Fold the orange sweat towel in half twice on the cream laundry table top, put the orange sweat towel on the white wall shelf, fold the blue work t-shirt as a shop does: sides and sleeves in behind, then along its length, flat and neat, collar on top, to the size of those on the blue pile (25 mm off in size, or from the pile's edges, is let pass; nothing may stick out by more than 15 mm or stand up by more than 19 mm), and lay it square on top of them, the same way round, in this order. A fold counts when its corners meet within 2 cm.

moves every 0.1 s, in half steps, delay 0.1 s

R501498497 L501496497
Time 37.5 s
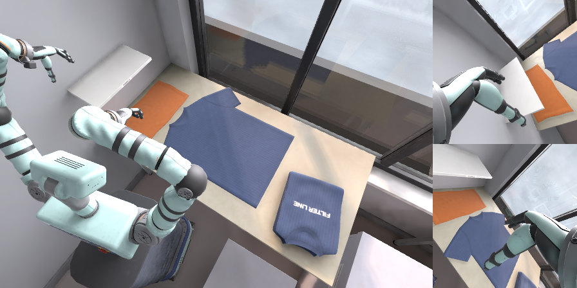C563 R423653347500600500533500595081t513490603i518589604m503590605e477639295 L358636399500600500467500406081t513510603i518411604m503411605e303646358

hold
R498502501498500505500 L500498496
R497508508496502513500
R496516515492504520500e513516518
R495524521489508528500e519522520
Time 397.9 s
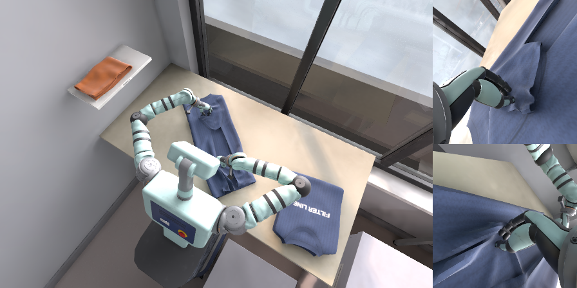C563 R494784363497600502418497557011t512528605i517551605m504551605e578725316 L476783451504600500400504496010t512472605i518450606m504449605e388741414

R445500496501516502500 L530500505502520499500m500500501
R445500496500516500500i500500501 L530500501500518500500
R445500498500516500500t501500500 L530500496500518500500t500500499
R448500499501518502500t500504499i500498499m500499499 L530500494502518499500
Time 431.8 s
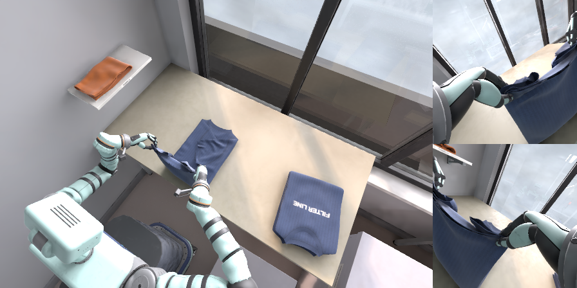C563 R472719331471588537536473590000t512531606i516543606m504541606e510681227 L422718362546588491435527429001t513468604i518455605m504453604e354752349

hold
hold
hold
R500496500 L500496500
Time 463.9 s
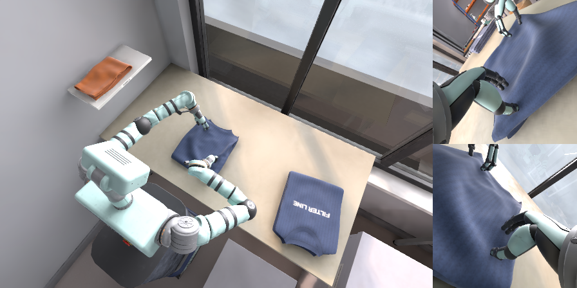C563 R482778363502600502563497578044t513511604i518568605m503567605e523744295 L469778424502600498426503567043t512488604i518433606m503432606e397728396

hold
hold
hold
R499498498 L496498496
R497500499499502498500 L496498496501502502500
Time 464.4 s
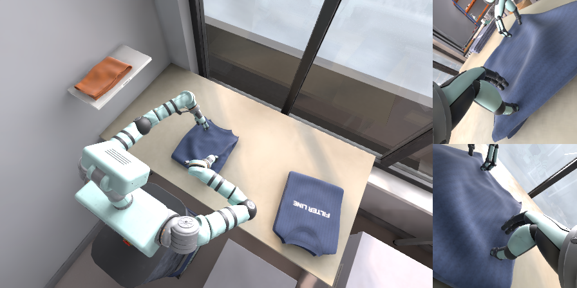C563 R483778363502600502563497578044t513511604i518568605m503567605e523744295 L469778424502600498426503567043t512488604i518433606m503432606e397728396

R497502499 L496498496
R497502499 L496498497500500500500
R498502496 L496500497
R498502496
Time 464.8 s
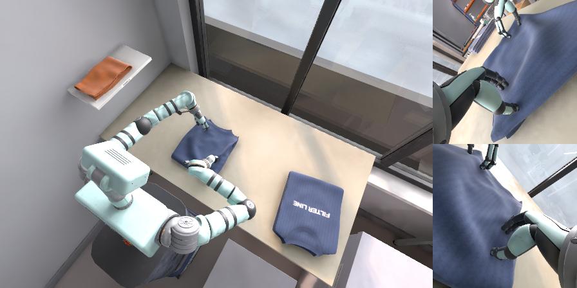C563 R482779363502600502563497577044t513511604i518568605m503567605e523745295 L468778424502600498426503567043t512488604i518433606m503432606e398728395

hold
R497500499 L498498496
L498500496
R499500498
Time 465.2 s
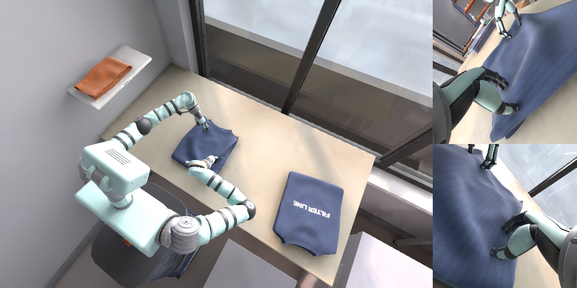C563 R482780363502600502563497577044t513511604i518568605m503567605e523745295 L468779424502600498426503567043t512488604i518433606m503432606e398728395

R499500498 L496498497
R499500498
R497502499 L496498497
R497502499
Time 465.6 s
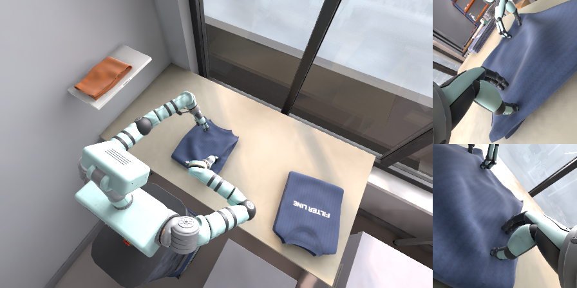C563 R483780363502600502563497577044t513511604i518568605m503567605e523745294 L468779424502600498426503567043t512488604i518433606m503432606e398729395

R499502498 L497500495
R499502498m500501500
R502500499500496500500 L491498496500496500500
R509498500500490500500 L484498495500488500500
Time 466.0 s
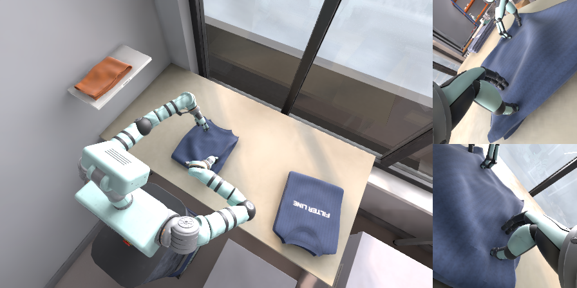C563 R483782363502600502563497578044t513511604i518568605m503568605e522746294 L468780424502600498426502567043t512488604i518433606m503432606e398729395

R514498502500484500500 L479498490500484500500
R517500503500480500500 L477498489500482500500
R520500504500480500500 L474500488499480498500
R522500505501478502500 L475500486499478498500
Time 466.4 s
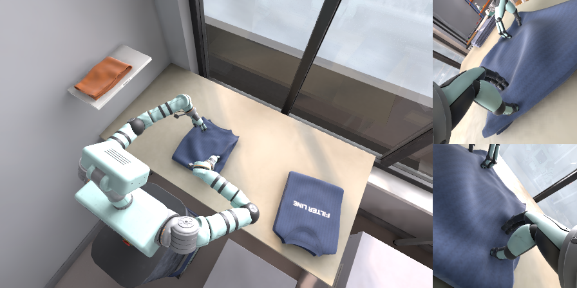C563 R486782363502600502552497585044t513511604i518568605m503567605e526743291 L464780422502600499418502557043t512488604i518433606m503432606e387734398

R522500509501476502500t499501501 L475500486500476500500
R522500509500476500500 L474500484498476501500
R523500511500474500500m501501501 L473500482497474499500
R524500513500474500500i499500500 L472500480499474498500
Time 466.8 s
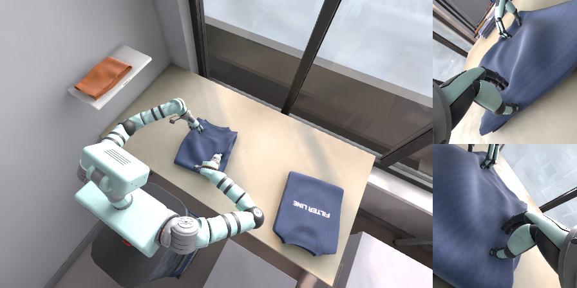C563 R491782365502600502536498593044t513511605i518568605m503567605e530739286 L458781419502600499409502541043t512488604i518433606m503432606e374738399

R524502513500472500500 L471500478500474500500
R523502515501472502500 L472500476498472501500
R522502518501472502500t498501499m500502500 L474500475498472501500
R521502519500470500500m499502500 L475502472500472500500
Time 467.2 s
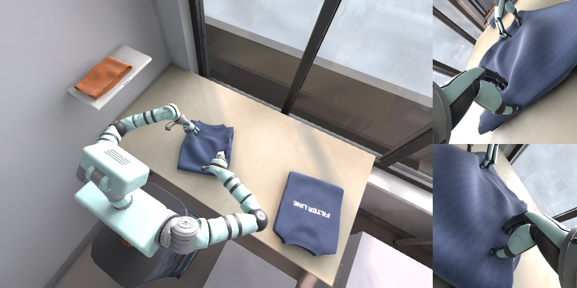C563 R496782369501600502516498599044t513511605i517567605m504567605e532734282 L452781414502600499402502520043t512488604i518433606m503432606e361740399

R521502521500470500500 L477502471500470500500
R520502521500470500500i500500501 L479500470500470500500
R515500517500476500500m500502501 L483500475500478500500
Ri501500501 L492498488498490501500m501501499
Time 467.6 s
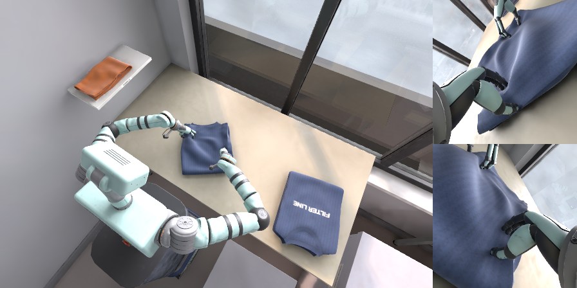C563 R500782374501600502493498600043t513511604i517567606m503567605e534730283 L448782409503600501400503498044t512488604i518433606m503432606e352741398

Rt498500500i501500500m500502501 L498498496i500500499
hold
R499502498500500500500 Lm500501500
hold
Rm500502500
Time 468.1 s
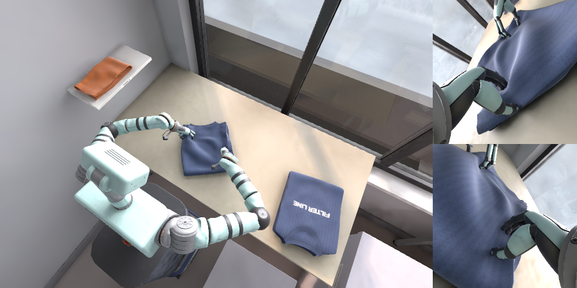C563 R501782374500600503490497599044t513511604i518568605m504568605e534729283 L447782408502600500400502496044t512489604i518432605m504432605e351741397

Ri500501499
hold
Li500500501
Lm499501501
R499502498
R499504498 L500500500
R499506498 L500502500
Ri500500501 L499502498
Rt498500501
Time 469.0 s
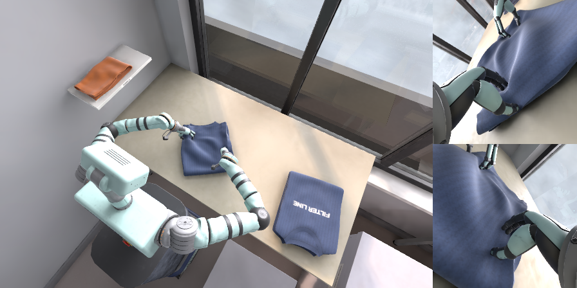C563 R501782374500600503490497599044t513511604i518568605m504568605e534729283 L447782408502600500400502496043t512489604i518432606m503433606e351741397

R500506500 L500502500
Li500500499m501500499
R499508498 L499502498
hold
R499506498 L500502500500500500500t501501500
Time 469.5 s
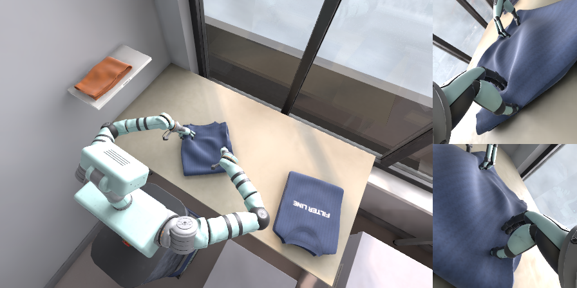C563 R501782375500600503490497600044t513511605i518567606m504568605e534729284 L447783408502600500400502496044t512489604i518432605m504432605e351741397

Rt498500499
L499502498
Rm499502501 Li500500501m500500501
Ri500501499 L497502499
hold
Rm500502501
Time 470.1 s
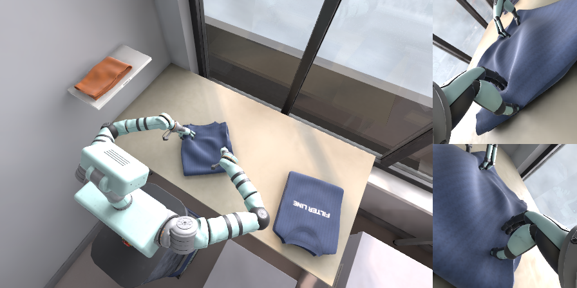C563 R501782375500600503490497600044t513511604i518567605m503568605e534729284 L447783408503600500400503496045t513489604i518432605m504432605e350742397

Rt499500500i500501500
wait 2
R503506501500496500500 L498504496499496503500
R510506506499488503500 L494504492499488503500t500499500
R513506512499482503500i500500501 L490504485501482502500
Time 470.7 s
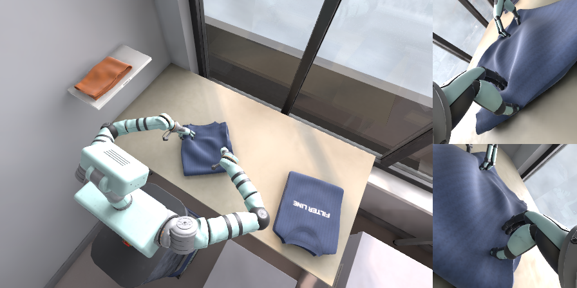C563 R501782375500600503488497599044t513511604i518568605m503567605e534729284 L447783407503600500400503493045t513489604i518432606m504432605e350742397

R512508514500480500500 L488504479501480502500i500501500m500501500
R508506516500480500500m500503501 L487504478498480501500
R507506519498480501500t497501500 L488506475498478501500
R509506522498478501500i501501500 L488504472499478503500i501502500m500502500
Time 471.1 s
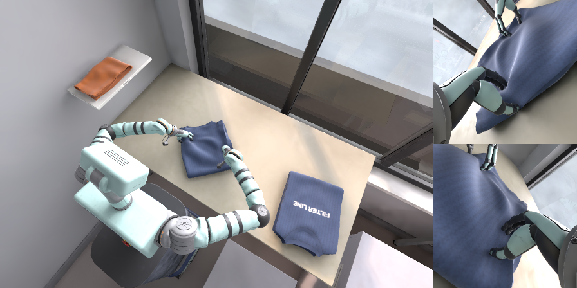C563 R503782378499600503473497596044t514510604i517567606m503567605e534727286 L444783403503600501403503478045t513489604i517431606m503431605e347743396

R507506523500476500500 L488504470499478503500t500501500i501502499
R504506522500476500500t497501500 L489506470499476503500
R504506522500476500500m500503500 L491506469499476503500i500502500m500503500
R503506523500474500500i500501500 L491504469498476501500i500502500
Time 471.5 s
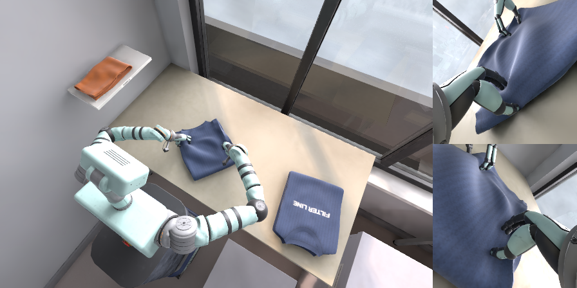C563 R505782384499600503456497590044t513511604i518567606m503567605e532727291 L442783397503600501408503461045t513489604i518432605m503432605e346746393

R501506524498474501500 L493504468498474501500
R499506525498474501500 L496504469499474503500i500503500
R496506524500476500500t497501500m500503501 L496504469499476503500
R495506522500476500500 L497504468499478503500
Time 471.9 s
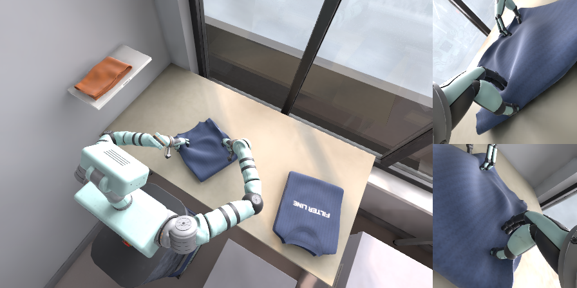C563 R505782389498600502440497580044t513511604i518568606m504568605e529729298 L441783391503600502417503444044t513489604i518433605m503432605e348751391

R495506522499476498500 L498504470499478503500
R493506521499478498500 L499506471498478501500
R493506521500478500500m500502501 L500506473498478501500t500499500
R492506520500480500500 L502504472499480503500
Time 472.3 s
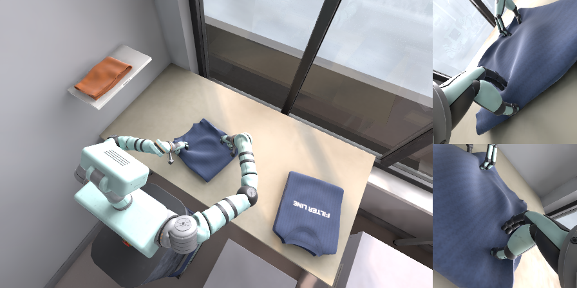C563 R505782394498600502427497569044t513511604i518568606m504568605e524730306 L441783385503600502428503431044t513489604i518433605m503433605e352757387

R492504515498482501500 L503504474499482503500
R493504513498486501500i499501499 L502504481498486501500
Li501501501
hold
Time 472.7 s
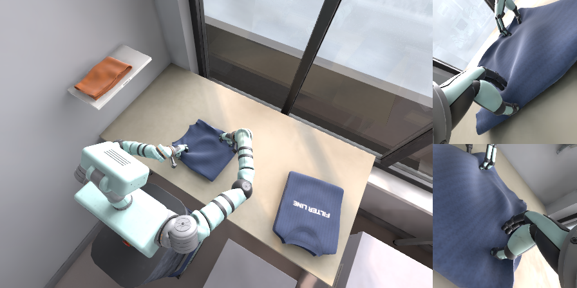C563 R504782398497600502420497560044t512511604i518568605m504568605e519730313 L442783381502600503437504423044t513489604i518433605m503433605e358762383

hold
R496506497500498500500
Rm499502500 Lt499500500
Ri501500501 Lm501501500
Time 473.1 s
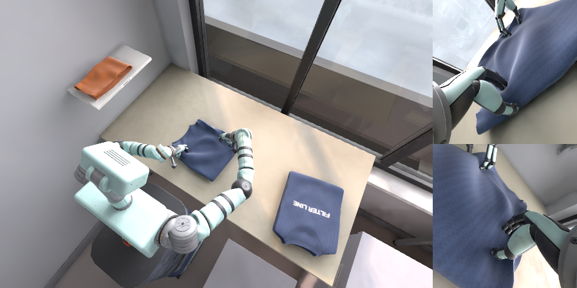C563 R504782398498600502420497559044t512511604i517568605m504568605e519730314 L442783381502600503437504423044t513489604i518433606m503432605e358762383

Le502478521
Le502452544
Ri500500501m500502501 Li500501499e505442551
Lm500501500e508446543
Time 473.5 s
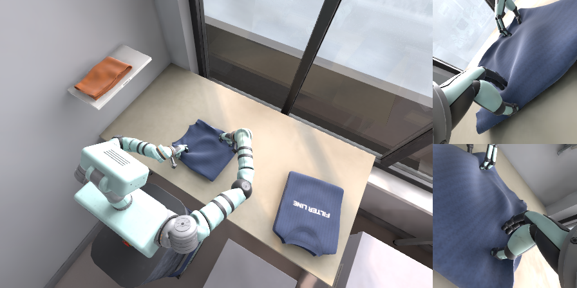C563 R504782398498600502420497559044t512511604i518568605m503568605e519730314 L442783381503600503437504423044t512489604i518433606m504432605e358757387

Rt499500501
Lt500501500
Rt499500500i500500499
Lt501501501m499501501
hold
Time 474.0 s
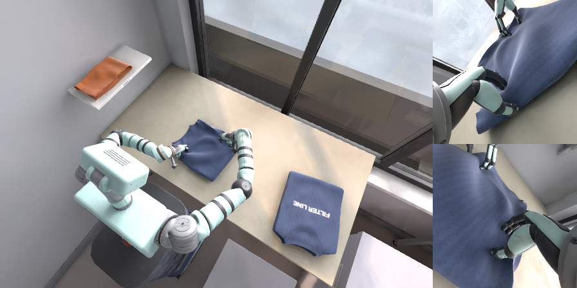C563 R504782398498600502420497559044t512511605i518567606m503568605e519730314 L442783381502600503437504423044t512489604i518432605m504432605e359751393

R499500498 L499498498i500502501
R499486498i501500500m501502501 L499484498
R496472497498502501500m501501500 L500468500498502501500t500502500m500502500
R494462492500506500500t499499500 L501460502498506501500t500496499i500504499m500503499
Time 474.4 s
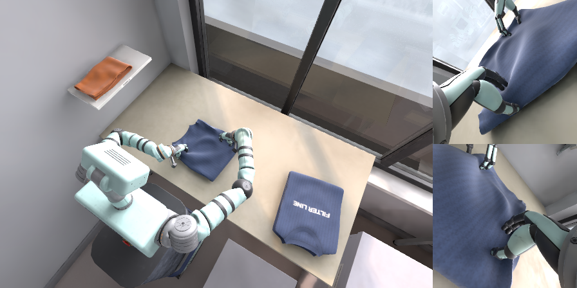C563 R504781398498600502420497560044t512511605i518568605m504569606e519730313 L442781381502600502436503423044t513490605i518433606m503433606e359750393

R491460487500510500500t500499500i499500500m500499499 L504460504498512501500t500490499i500506499m500504499
R490462485500516500500t501500500i499500500 L506460508500516500500t500499500i500498500m500498500
R489466483500518500500t501500500 L509464513500520500500t500503500
R488472481498520501500 L510470515500522500500
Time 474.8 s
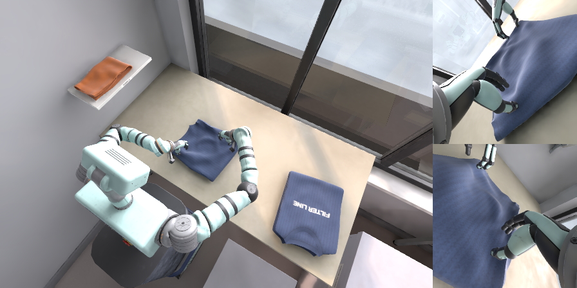C563 R503773396499600502426498567044t512511605i518568605m504568605e524726309 L443773383502600501429502430038t513486605i518436605m503434605e360745396

R490478480499522503500 L511476517500522500500i500498500
R489488479501524502500 L512486519500524500500
R488496479500526500500 L512496521500526500500
R487496478500526500500 L512498521500528500500
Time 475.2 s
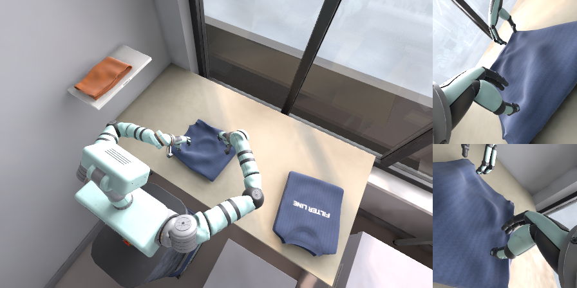C563 R500769391498600502439497579044t512511605i518568605m504568605e529723302 L446769387501600501417502444044t513489605i518433605m503432605e358740399

R486498476498528501500 L512498521500530500500
R486498476498528501500e513484480 L512498521500530500500
R486498476500528500500e511484481 L513498522500530500500
R486498476500530500500 L516498523501532497500
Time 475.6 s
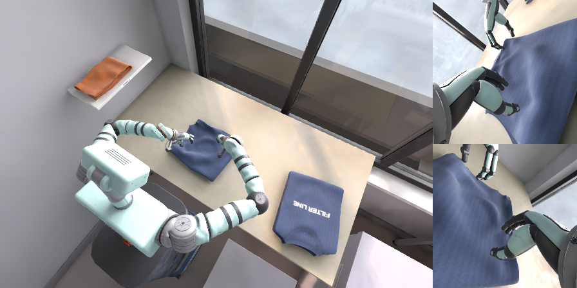C563 R498769387499600502458498591044t512511605i518568605m504568605e532720297 L449769392501600500407501464044t513489605i518432605m503432605e356738400

R486498476500532500500 L516496523501532497500
R485498474500532500500 L514498524500532500500
R485498474498532501500 L514498524500532500500
R485498474498532501500 L514496524500534500500
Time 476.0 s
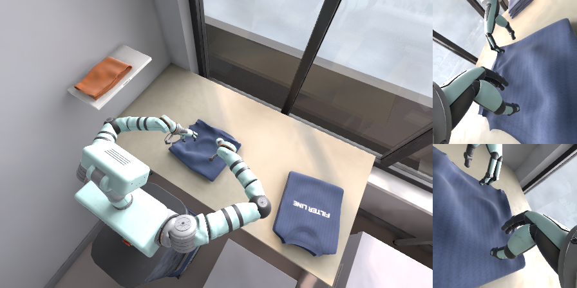C563 R495769381500600502481498598044t512511605i517568605m504568605e534718293 L453769398501600500401501488044t513489605i518432605m503432605e356736401

R485498474500532500500 L515496526502534499500
R485498474500532500500 L517498525502532499500
R485498474500532500500 L516498523500532500500
R485498474500532500500 L516496523500532500500
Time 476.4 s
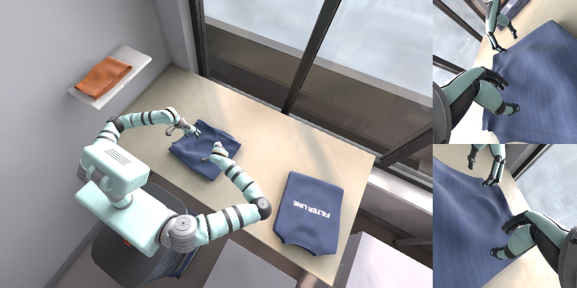C563 R492769376500600502505498600044t512511605i517568605m504568605e534719291 L457769404501600500401501514044t513489605i518432605m503432605e361734401

R485496474500530500500 L514496524502532499500
R484496477500530500500 L513498522502532499500
R484496477500530500500 L513498522500530500500
R487496478500530500500 L515496521500530500500
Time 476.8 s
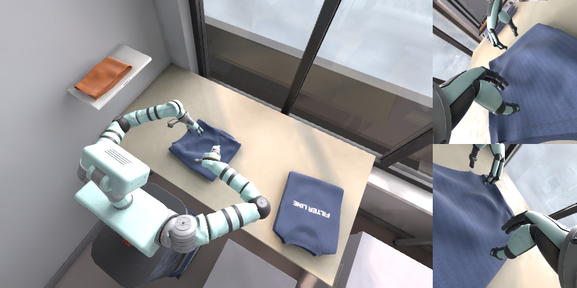C563 R489769371501600503529497596044t512511605i517568605m504568605e534720292 L460769409501600499407502538044t513489605i518432605m503432605e368733402

R487498478500528500500 L514496520502528499500
R487498478498526501500 L512498519502526499500
R488502479498526501500 L512500519501526502500
R488510481500524500500 L511508517501524502500
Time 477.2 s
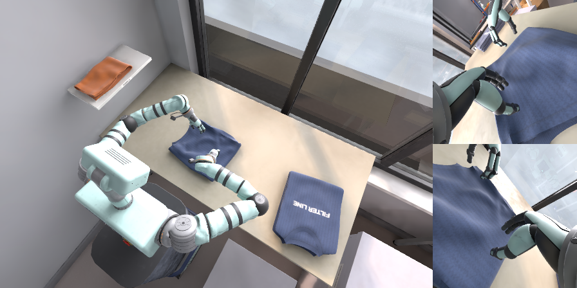C563 R486769366500600503549498587044t512511605i517568605m504568605e532721295 L464769414501600499418502557044t513489605i518432605m503432605e378732401

R488518481500522500500 L510518515502522499500
R489522483499520498500 L510522515502522499500
R490526485499518498500 L508524512503518501500
R492526488500514500500 L506524508503514501500
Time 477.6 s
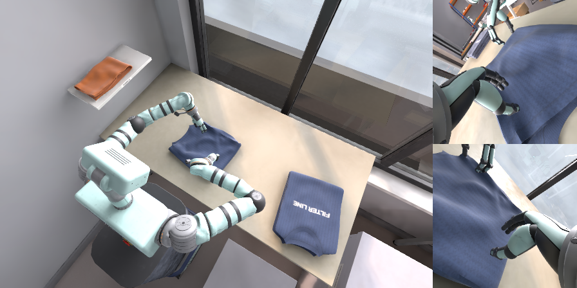C563 R484774363501600502562497578044t512511605i517568605m504568605e530724299 L466774418501600498429502571044t513489605i518432605m503432605e389730399

R496526491500510500500 L503526505500510500500
R496526493 L501526502
R498522496 L499522498
R497510499
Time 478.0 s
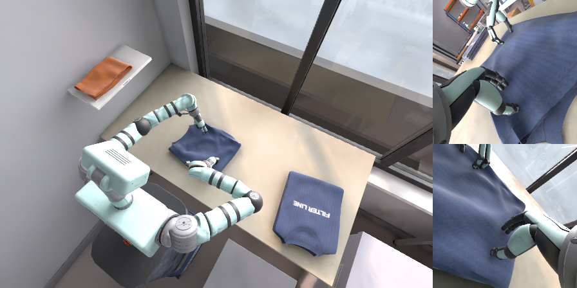C563 R484780361501600502567497574044t512511605i517568605m504568605e528729300 L467780419501600498434502575044t513489605i518432605m503432605e396730396

hold
hold
R499498498
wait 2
Rt501500500
hold
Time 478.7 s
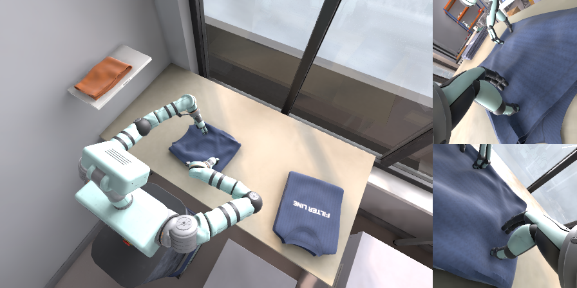C563 R483781361501600502567497574044t513511605i517568605m504568605e528730299 L467781419501600499434502575044t513489605i518432605m503432605e396731395

L496498497
R499502498 L498500496
R499504498 L498500496
R497504499 L496500497
R497504499 L496500497
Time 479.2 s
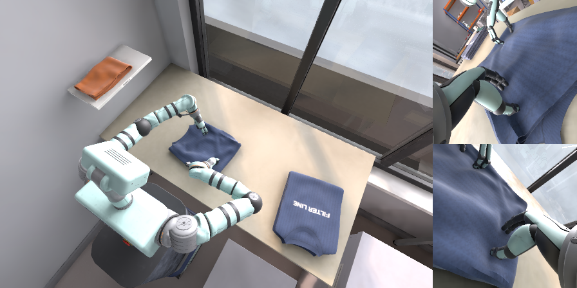C563 R483782361501600502567497574044t513511605i517568605m504568605e528731299 L467782419501600499434502575044t513489605i518432605m503432605e397731395

Lm501500500
L498500496
Rm499499500 L499502498
R499502498
Rm499499501 L496500497
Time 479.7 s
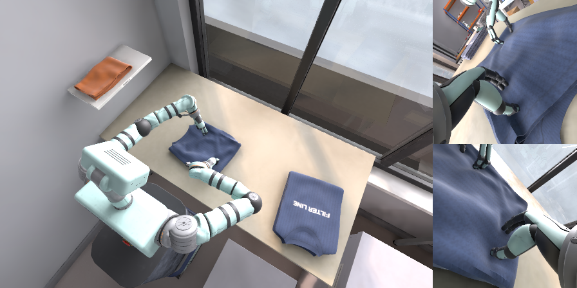C563 R483782361501600502567498574044t513511605i517568605m503568605e528731299 L467782419501600498433502575044t513489605i518432605m504432605e397731395

hold
R497504499m500500501 L497502499
Rt500501499i501500500
hold
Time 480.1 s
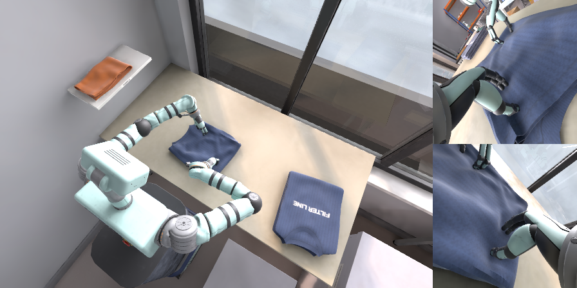C563 R483783361501600502567498574044t512511604i517568605m503568606e528731299 L467783419501600498433502575044t513489605i518432605m504432605e397731395

Rt501500500
Lm499500500
Rm501500500
R503502501500498500500 L492502497503496501500i499500500
R510502502499490498500 L484502495502490499500
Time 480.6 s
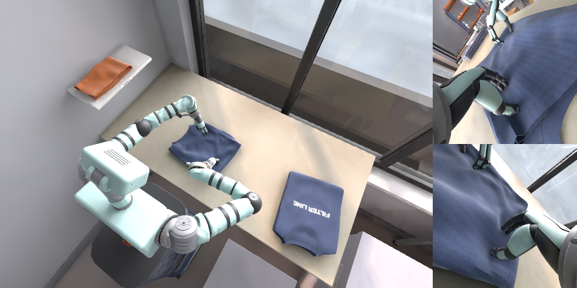C563 R483783361501600502567497574044t512511604i518568605m503568606e528731299 L467783419501600499433502574044t513489605i518432605m503432605e397731395

R513504504499484498500 L479502493500484500500t500499500
R516504505500482500500t500502501i499500501m500501500 L476504492498482501500t500499499
R519502506500482500500t499503501 L476504492500480500500i501500500m501500500
R521504507500480500500m499502500 L477504489500480500500
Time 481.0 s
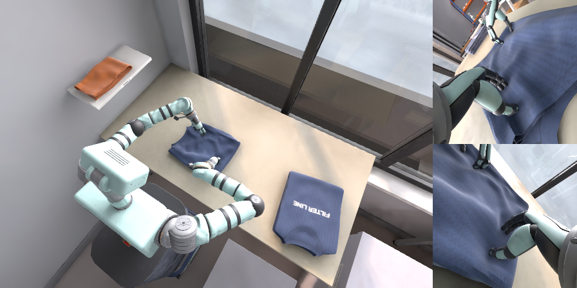C563 R486783362501600502558498582045t515509605i518567606m504566605e530729296 L463783418502600499425502566044t512488604i517432605m503432605e387735397

R521504510500478500500t497504500i500501500 L474504488498478501500t501501500i501501500
R521504510502476499500 L473504487498478501500
R521502512502476499500t497504499m500502500 L474506484500476500500
R521502512502476499500t497504499i500502499m500502500 L474506484501476502500t502501501i501502500
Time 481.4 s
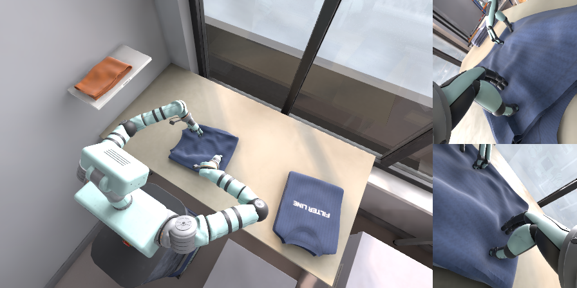C563 R490783364501600502543498590044t514510605i518567606m503567605e533726291 L458783415502600500415502552044t512488604i517431605m503432605e375739399

R521502514502474499500t497504499m500502500 L473506482499476503500m500501501
R521502516500472500500 L472506480498474501500
R521502519500472500500m500502501 L473506478498472501500
R519502520502472499500 L473506478499472503500i500502500
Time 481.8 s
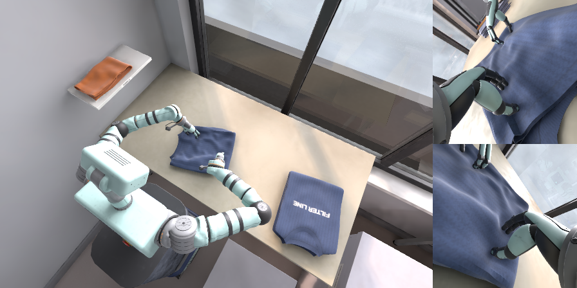C563 R495783368500600501524499597043t512512604i518568605m503568605e535723288 L453783411503600500406502534044t512489604i518432605m503432605e364741399

R517502521502472499500m500501501 L474506475499472503500t502501500
R518504522502472499500t499501501 L477506471498472501500i500502500
R518504522500472500500i500500501 L477506471498472501500m501501500
R516504523500470500500 L479506472499472503500
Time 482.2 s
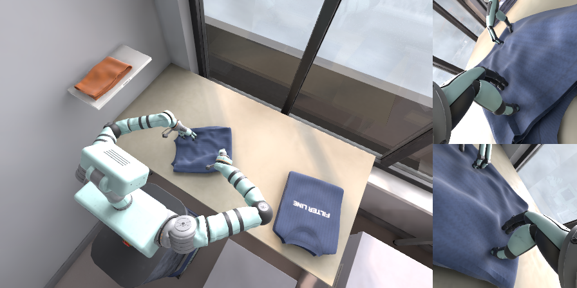C563 R498783373500600502503498600044t512511604i518568605m503568605e535720287 L448783406503600500401503513044t513489604i518432605m503432605e354741398

R513504527503470501500 L481506471499472503500
R513504527503470501500 L482506469498472501500m500501500
R512504528500470500500 L484506468498472501500i500502500
R510504529500472500500t498502499m500501500 L486506467499472503500
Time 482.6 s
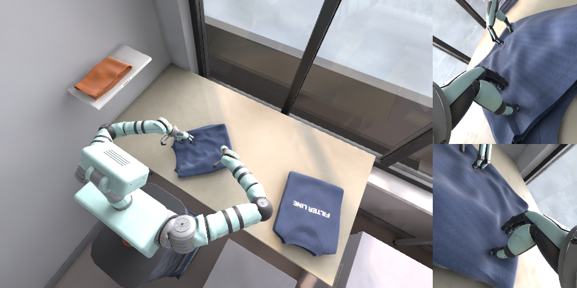C563 R501783378499600502481498598045t513511605i518568606m503568605e535716290 L445783400503600501400503491044t513489604i518432605m504433605e348742396

R507504528502472499500 L487504469499472503500
R505504529502472499500 L488504468498472501500
R503504528502472499500i500500499 L492506466498472501500
R500504527501472502500 L492504466501472502500
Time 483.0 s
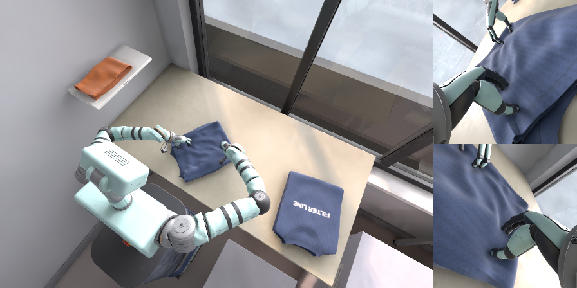C563 R502783384500600502461498592044t513511604i518568606m503568605e533715296 L442783394502600501405502470044t513489604i518433605m504433605e346746394

R500504527501472502500t499503500 L495504467501474502500
R498504528502474499500 L496506469498474501500
R495504525502474499500 L498504470498474501500
R494504523500476500500 L499504471499476503500
